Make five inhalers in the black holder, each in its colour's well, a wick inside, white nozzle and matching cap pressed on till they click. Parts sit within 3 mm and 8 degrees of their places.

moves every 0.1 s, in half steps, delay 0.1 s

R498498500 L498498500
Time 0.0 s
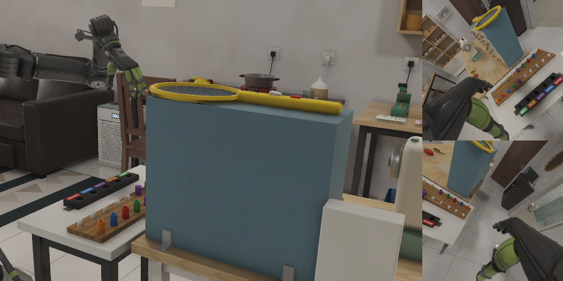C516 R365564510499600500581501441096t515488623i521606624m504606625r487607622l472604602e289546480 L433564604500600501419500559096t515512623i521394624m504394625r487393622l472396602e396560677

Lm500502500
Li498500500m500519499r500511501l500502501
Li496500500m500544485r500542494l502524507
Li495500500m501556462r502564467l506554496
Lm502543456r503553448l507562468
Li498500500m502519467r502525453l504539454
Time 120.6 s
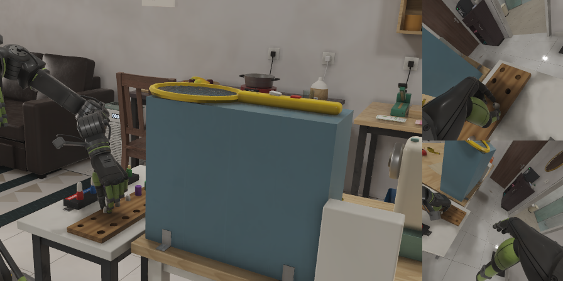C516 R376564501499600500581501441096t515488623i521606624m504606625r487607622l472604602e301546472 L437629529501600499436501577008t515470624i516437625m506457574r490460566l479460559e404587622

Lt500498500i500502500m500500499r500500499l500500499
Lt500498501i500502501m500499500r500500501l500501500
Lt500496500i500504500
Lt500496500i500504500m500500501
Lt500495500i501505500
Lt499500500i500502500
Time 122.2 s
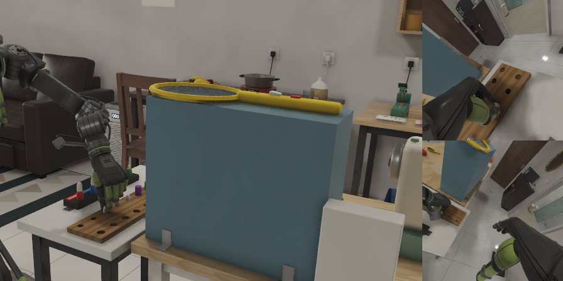C516 R376564501499600500581501441096t515488623i521606624m504606625r487607622l472604602e301546472 L436628529500600499436501577002t515466624i516441626m507456567r491460559l479461554e404587622

L494468529
L487468555m500499498r499499499l500499499
L484468578
L482468590
L479470596r500498499l500499500e506482591
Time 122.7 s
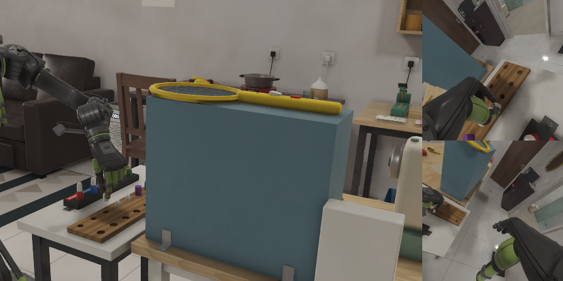C516 R376564501499600501581501441096t515488623i521606624m504606625r487607622l472604602e301546472 L434620542501600499436501577003t515466624i516441626m507455565r490459558l478459552e406586638

L479472596
L480476590
L482482580
L485488562
L489494545
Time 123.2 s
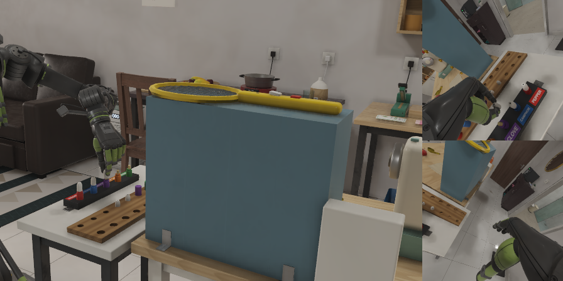C516 R376564501499600500581501441096t515488623i521606624m504606625r487607622l472604602e301546472 L428614566501600499436501577003t515466624i516441626m507455565r490457557l478459552e404580660

L495500527
L497502514
L497502505
hold
hold
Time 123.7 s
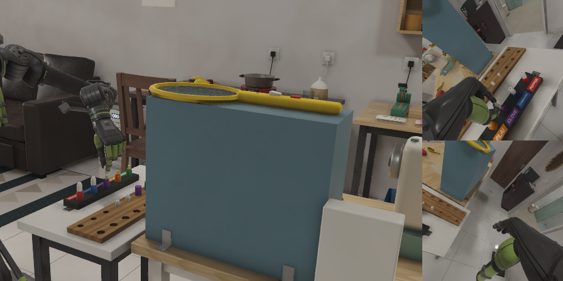C516 R376564501499600500581501441096t515488623i521606624m504606625r487607622l472604602e301546472 L427614571500600499436501577003t515466624i516441626m507455565r490457557l478459552e403579665

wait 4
L498498500
L498502498
L499506496
L498506498
L498506500
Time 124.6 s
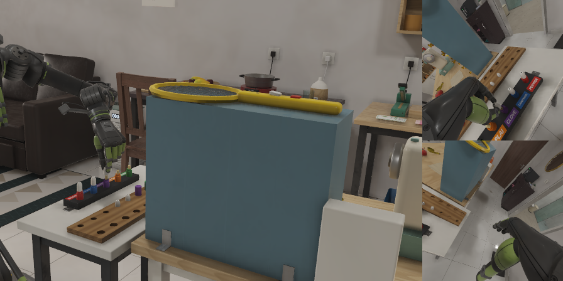C516 R376564501499600500581501441096t515488623i521606624m504606625r487607622l472604602e301546472 L427615570500600499436501577003t515466624i516441626m507455565r490457557l478459552e403580664

L498508502
L498508502
L498508502
hold
hold
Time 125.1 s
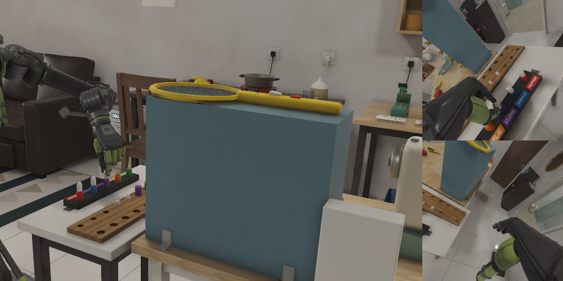C516 R376564501499600500581501441096t515488623i521606624m504606625r487607622l472604602e301546472 L427618571500600499436501577003t515466624i516441626m507455565r490457557l478459552e403580664

hold
L498502500t502485495i502515494m500500501r500501501
L498508500t503475490i504524489
L498510502t504469486i506529485m500500499r499500500
L498510502r500499499l500500499
